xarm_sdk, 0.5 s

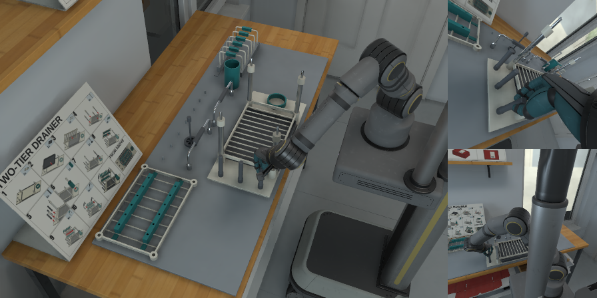R 371 281 94, 1 -3 -100, 71 -70 3, 6, tips 12 29 104, 20 46 105, 6 48 104. Base. Camera 158 1127 1141, 25 -63 -74, -93 -36 0
arm.set_servo_cartesian([371.2, 281.2, 93.9, 178.2, 0.7, 45.5])
arm.set_gripper_position(61)
arm.move_thumb(12.4, 28.9, 103.7)
arm.move_index(20.0, 46.5, 104.8)
arm.move_middle(5.6, 48.1, 103.9)
base.move(0.0, 0.0, 0.0)

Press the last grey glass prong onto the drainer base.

arm.set_servo_cartesian([371.0, 281.3, 85.4, 178.3, 1.0, 45.5])
arm.set_gripper_position(112)
arm.move_thumb(12.4, 26.7, 103.6)
arm.move_index(20.5, 48.5, 104.8)
arm.move_middle(5.4, 50.5, 103.7)
base.move(0.0, -0.2, 0.0)
